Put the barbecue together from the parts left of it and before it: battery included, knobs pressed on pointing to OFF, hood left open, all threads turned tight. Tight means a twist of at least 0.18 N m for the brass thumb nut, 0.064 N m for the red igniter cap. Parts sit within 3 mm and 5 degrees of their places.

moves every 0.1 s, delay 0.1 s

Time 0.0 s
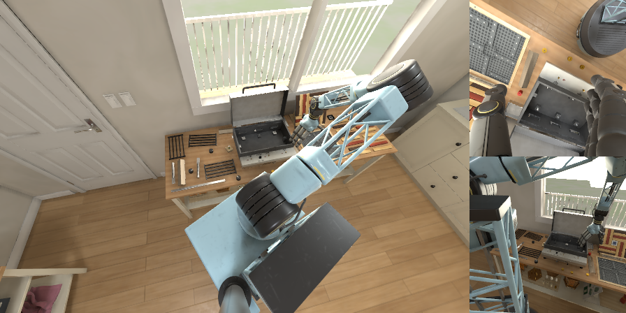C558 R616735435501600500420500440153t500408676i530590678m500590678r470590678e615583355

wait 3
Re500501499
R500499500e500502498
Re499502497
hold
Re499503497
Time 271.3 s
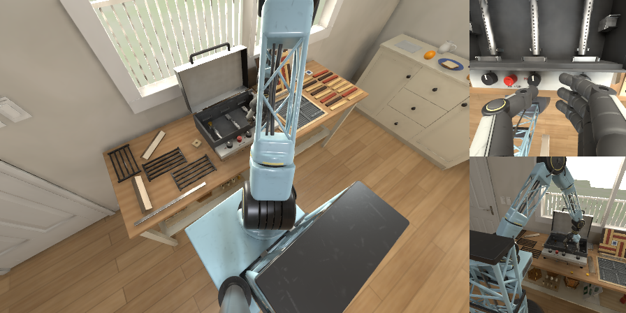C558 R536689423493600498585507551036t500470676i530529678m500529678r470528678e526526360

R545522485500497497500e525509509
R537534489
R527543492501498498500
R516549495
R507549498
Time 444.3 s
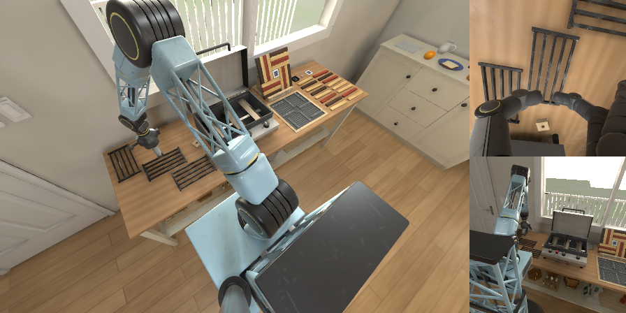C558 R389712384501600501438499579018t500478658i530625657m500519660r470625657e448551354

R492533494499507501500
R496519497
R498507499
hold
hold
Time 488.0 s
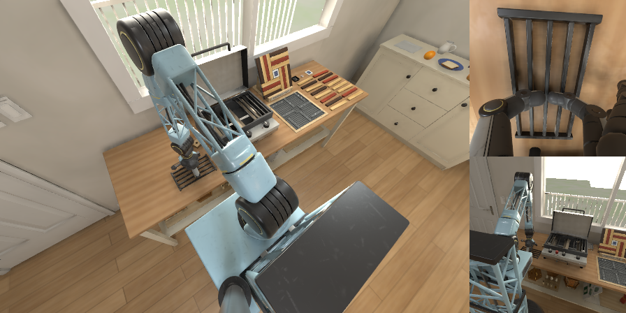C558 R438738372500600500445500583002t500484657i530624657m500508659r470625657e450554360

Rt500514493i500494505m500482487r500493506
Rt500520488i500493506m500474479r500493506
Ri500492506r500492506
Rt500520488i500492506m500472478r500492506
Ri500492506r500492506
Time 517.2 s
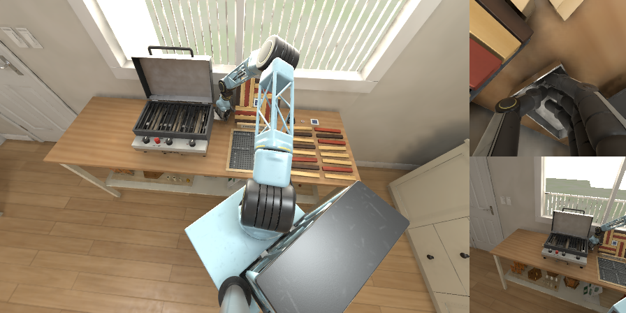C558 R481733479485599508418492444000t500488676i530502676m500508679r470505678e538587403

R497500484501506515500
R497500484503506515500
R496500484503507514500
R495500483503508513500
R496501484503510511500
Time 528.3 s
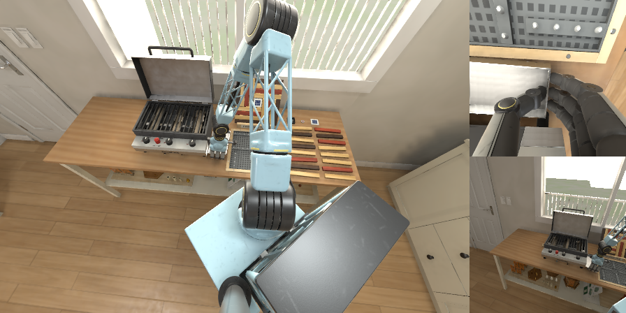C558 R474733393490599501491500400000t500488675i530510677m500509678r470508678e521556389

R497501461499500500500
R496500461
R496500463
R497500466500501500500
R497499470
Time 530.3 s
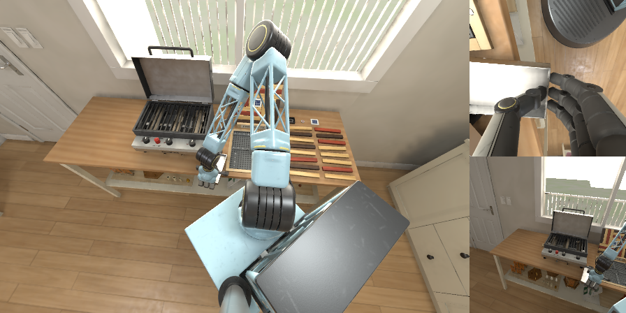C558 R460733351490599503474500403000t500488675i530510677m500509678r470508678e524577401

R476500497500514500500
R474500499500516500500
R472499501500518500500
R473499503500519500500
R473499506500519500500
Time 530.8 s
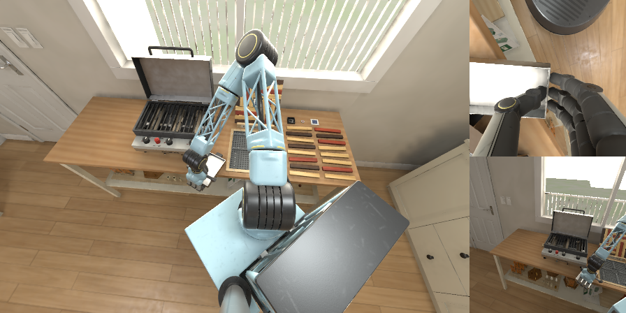C558 R447733351491599506446500416000t500488675i530510677m500509678r470508678e516585404

R475500508499519500500e490513504
R476499510500519500500
R478499512500519501500
R479500513500519501500
R481500514500519500500
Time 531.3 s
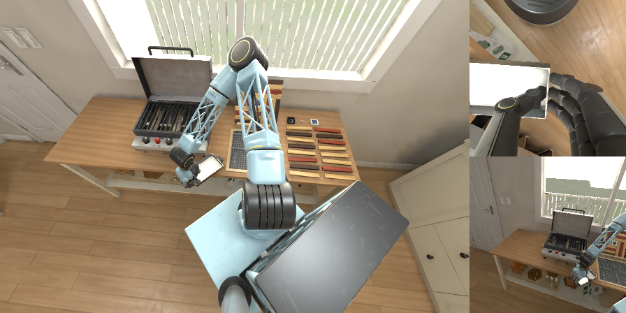C558 R435733357493599508421500439000t500488675i530510677m500509678r470508678e510591405

R483499516500519500500e496509502
R485499517500519500500
R488500517500519500500
R489499517500519500500
R490500517500518500500e501506502
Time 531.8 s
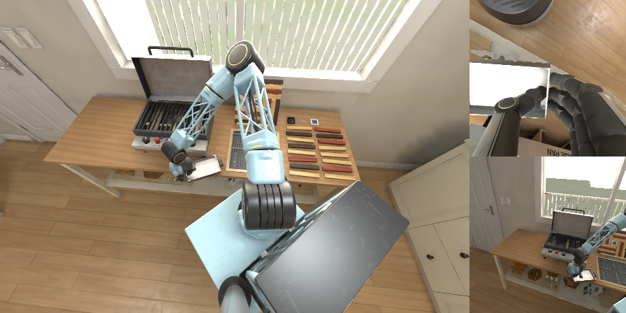C558 R427733366497599510405500470000t500488675i530510677m500509678r470509678e508594406

R494500517499517500500
R497501517499517500500
R498500517500517500500
R498500516500516500500e503504501
R498500514500513500500e505506502
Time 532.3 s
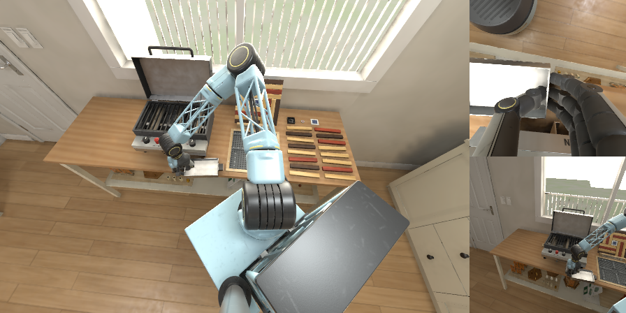C558 R425733375500599510400500501000t500488675i530510677m500509678r470509678e510596407

R499500511500510500500e503504501
R499500506
R500500502500502500500
hold
hold
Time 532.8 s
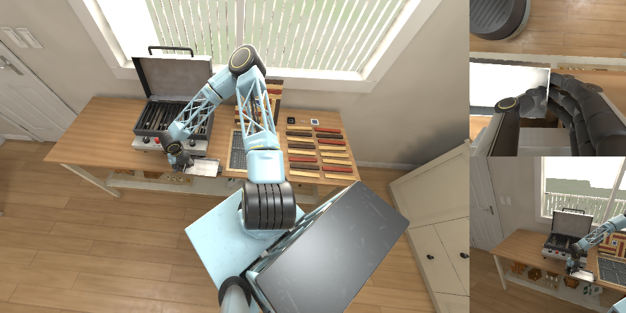C558 R425733378501599510401500510000t500488675i530510677m500509678r470508678e510597407

Rt500510495i500495498m500495498r500494497
Rt500503498i500498499m500498499r500498499
Rt500499500i500501500m500501500r500501500
hold
Ri500501500m500501500r500501500
Rt500499500i500501500m500501500r500501500
Rt500497500i500503500m500503500r500503500
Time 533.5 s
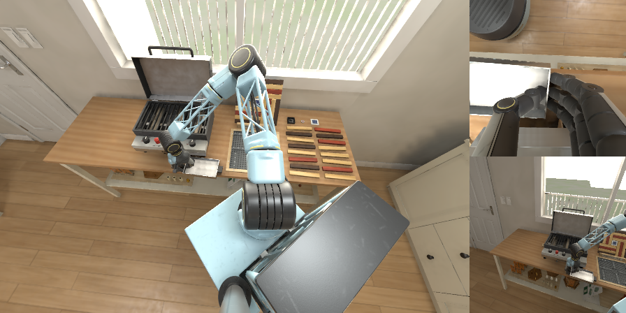C558 R425733378501599510401500510002t500486676i530512678m500511678r470510678e511597407

Rt500493500i500506500m500507500r500508500
Rt500492500i500508500m500508500r500510500
Ri500506500
Rm500504500
hold
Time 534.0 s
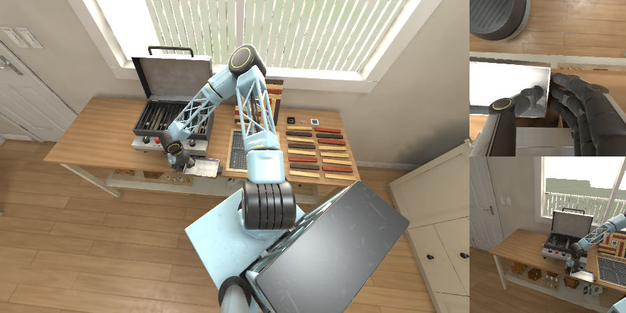C558 R425733378501599510401500510018t500478676i530520678m500519678r470520678e511597407

hold
hold
R500488499t500496500i500504500m500504500r500503500
R500476499t500498500i500502500m500502500r500502500
R501468500500499500500t500495500i500505500m500505500r500505500e508477494
R502467500500497500500t500493500i500507500m500507500r500507500e513477494
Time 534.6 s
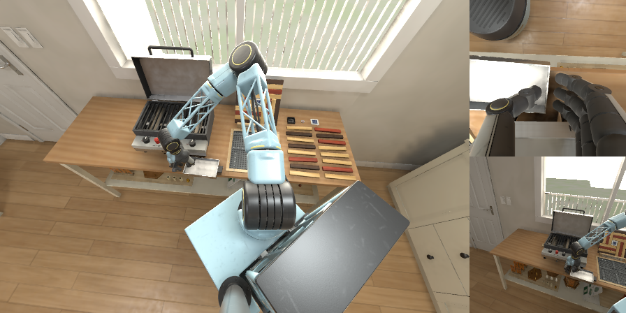C558 R425727377501599511401500510025t500475676i530523678m500523678r470523678e512591405

R504460501499493500500t500490500i500510500m500510500r500510500e518472492
R507454500499489500500t500489500i500511500m500511500r500511500e522467489
R511453500499484500500t500488500i500511500m500511500r500511500e528466487
R515458499499480500500t500488500i500511500m500511500r500511500e532472487
R522472499499476499500t500488500i500511500m500511500r500511500e535484491
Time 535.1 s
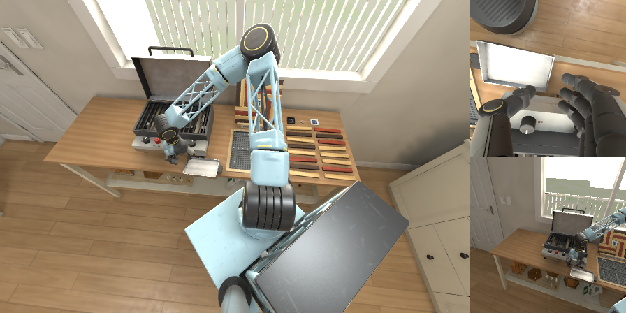C558 R428705377498600509400499490053t500461676i530537678m500537678r470537678e525575399

R528487499498473499500t500488500i500512500m500512500r500512500e537495494
R531497499498471499500t500488500i500512500m500512500r500512500e538499495
R533500499499470499500t500487500i500512500m500512500r500512500e537502495
R532500499499470498500t500487500i500511500m500511500r500511500e536503495
R532501499499470498500t500487500i500511500m500511500r500511500e535503494
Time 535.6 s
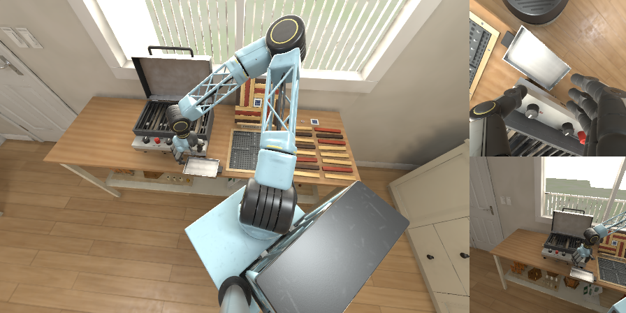C558 R443699376496600505418500443088t500444676i530555678m500555678r470555678e545573396

R531501498499469498500t500488500i500511500m500511500r500511500e533502492
R531502498499470498500t500488500i500512500m500511500r500512500e531502492
R529510499499471498500t500487500i500512500m500511500r500512500e526508495
R526521500499472498500t500488500i500511500m500511500r500511500e519514500
R520533499499476498500t500489500i500509500m500510500r500509500e509522507
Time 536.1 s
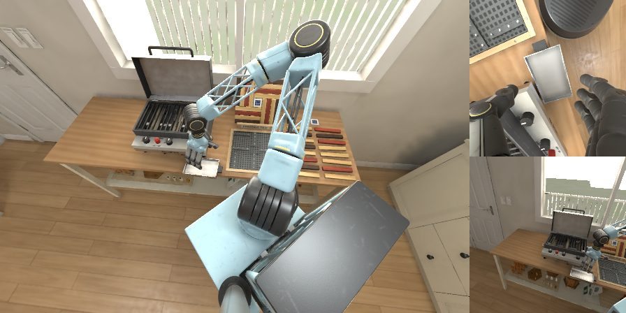C558 R459702375498600501460500408123t500426676i530573678m500572678r470573679e561577393

R515539499500481498500t500493499r500506499e501526511
R509537499501487499500e497524511
R506528500501492499500e496518508
R503514500500496499500t500499500
hold
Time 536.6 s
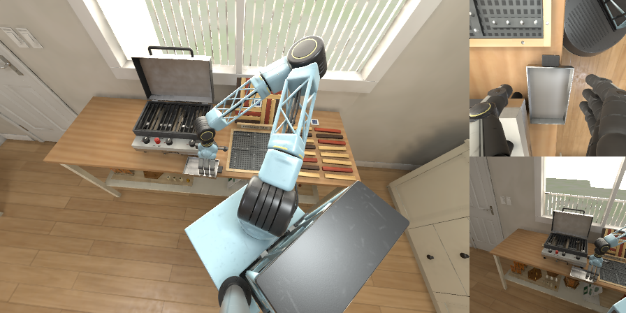C558 R466719375500600500487500401139t500418676i530580678m500580678r470580678e560588398

hold
hold
R499513497
R499526496500501500500e492522509
R499531496e493527510
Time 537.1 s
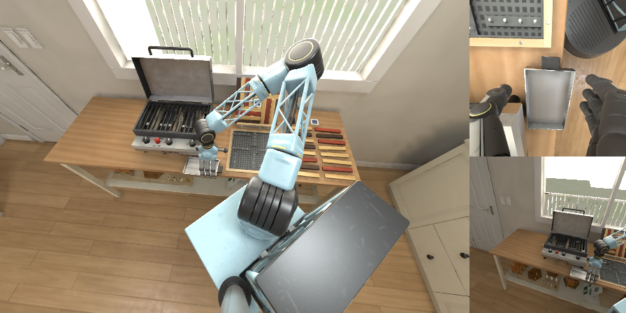C558 R466724374500600500487500401140t500417676i530580678m500580678r470580678e558592400

R500527497e495525508
R501521498e497519506
R500515500
R500508500
hold
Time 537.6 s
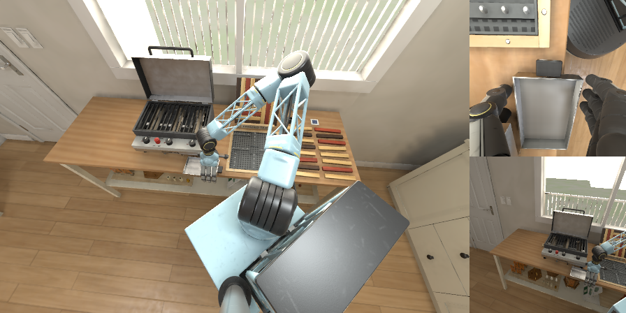C558 R465735373500600500486500401140t500417676i530580678m500580678r470580678e557601402

R500500500
Rt500502500i500499500m500499500r500498500
Rt500506500i500496500m500496500r500494500
Rt500509500i500492500m500492500r500491500
Rt500510500i500490500m500490500r500490500
Rt500508500i500489500m500490500r500490500
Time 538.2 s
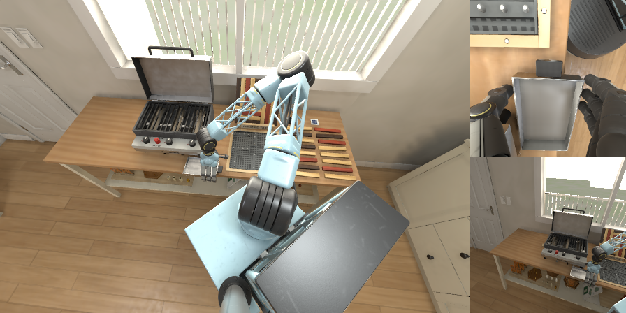C558 R466735373500600500486500401127t500424676i530574678m500574678r470573678e557601402

Rt500506500i500489500m500489500r500494500
Rt500497501i500501500m500501500r500498501
Rt500508502i500498500m500498500r500495501
Rt500518503i500494501m500494501r500491501
Rt500521502i500490501m500490501r500490501
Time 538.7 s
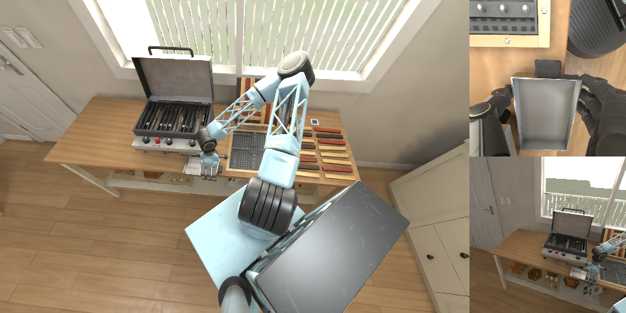C558 R466735373500600500487500401118t500427677i530568678m500568678r470568678e557601402

Rt500523501i500486501m500486501r500485501
Rt500523500r500485500
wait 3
R500492500
R500484500
R500475500e506480493
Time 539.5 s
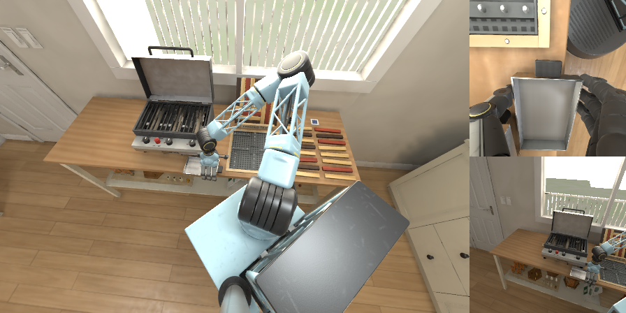C558 R466733373500600500486500401116t500428676i530567678m500567678r470567678e557598401

R500470500e508478491
R500471500e507478491
R500477501
R500487501
R501495501
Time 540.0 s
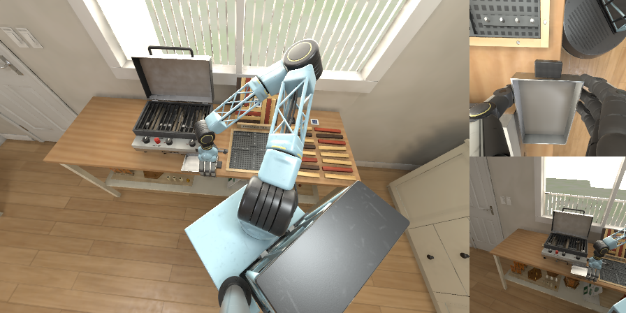C558 R466720373500600500488500401115t500429676i530567678m500567678r470567678e559588398

hold
hold
R494499491501504501500
R487500481500506502500e487507506
R482501475500510502500e482512509
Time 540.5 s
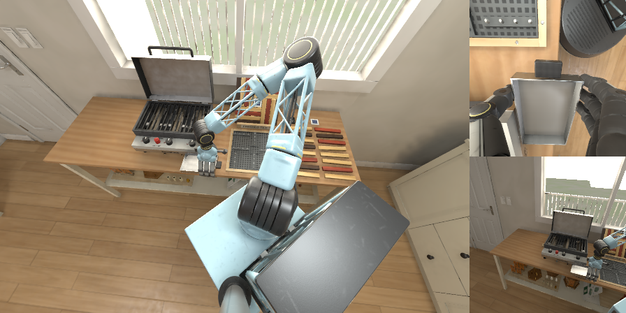C558 R463720369500600500484500401116t500428676i530567678m500567678r470567678e556589399

R480501474500513502500e477514510
R476502473500517502500e472516512
R471503473500521502500e466520513
R468503473500524502500e460523512
R465503473500526502500e458525512
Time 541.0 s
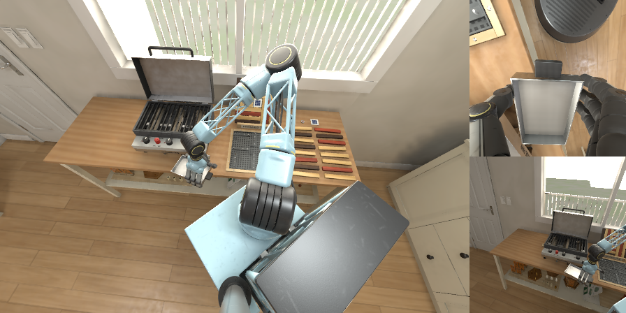C558 R449721356497600502452500412116t500428676i530567678m500567678r470567678e540598406

R461504477500528502500e454526510
R458505483500529502500e451524507
R456505487501529502500e450525504
R456505488501528502500e452523502
R456506490501528502500e452522499
